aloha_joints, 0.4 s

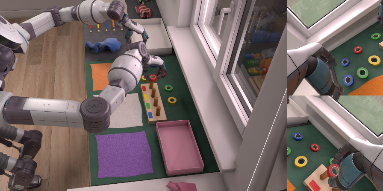R joints 126 12 -87 83 61 -68 52, 853 196 123, 1 1 -100, 91 40 1, 39, tips 21 27 153, 30 86 155, 6 86 154. L joints 89 68 -38 106 60 -80 35, 767 461 147, -1 0 -100, -99 -12 1, 62, tips 21 -16 153, 30 -99 155, 5 -99 155. Torso joints 284. Base. Camera 675 -1175 1287, 7 72 -69, 100 -6 4
[1.554, 1.191, -0.658, 1.849, 1.056, -1.395, 0.610, 0.52, 0.021, -0.016, 0.153, 0.030, -0.099, 0.155, 0.005, -0.099, 0.155, 2.195, 0.210, -1.516, 1.445, 1.057, -1.186, 0.906, 0.33, 0.021, 0.027, 0.153, 0.030, 0.086, 0.155, 0.006, 0.086, 0.154, 0.284, 0.000, 0.000, 0.000]

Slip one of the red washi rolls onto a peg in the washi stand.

[1.553, 1.192, -0.658, 1.849, 1.056, -1.394, 0.611, 0.52, 0.021, -0.017, 0.153, 0.030, -0.099, 0.155, 0.005, -0.099, 0.155, 2.185, 0.185, -1.530, 1.448, 1.009, -1.213, 0.982, 0.20, 0.022, 0.041, 0.150, 0.030, 0.077, 0.153, 0.006, 0.081, 0.153, 0.284, 0.000, 0.000, 0.000]
